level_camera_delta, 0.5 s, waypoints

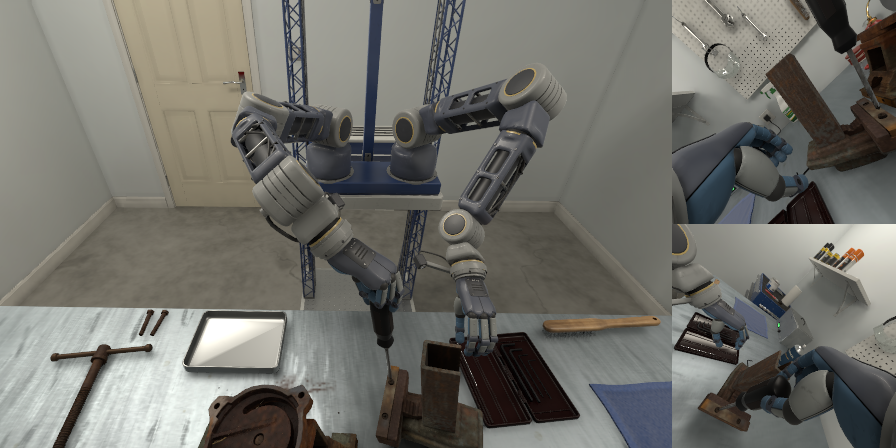R 69 396 365, 19 98 -3, 84 -18 -50, 14, tips 14 21 104, 13 58 105, 5 38 53, -9 36 47. L 237 536 395, -8 90 -42, -8 42 91, 30, tips 13 -18 105, 18 -61 105, 3 -60 105, -10 -61 102. Camera 667, 0 57 82, 100 0 0

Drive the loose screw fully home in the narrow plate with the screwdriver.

R500503501496473500486t504533486i505467484m500500500r500500500 L499500500500500500501t500500499i500499500m500500500r500500500
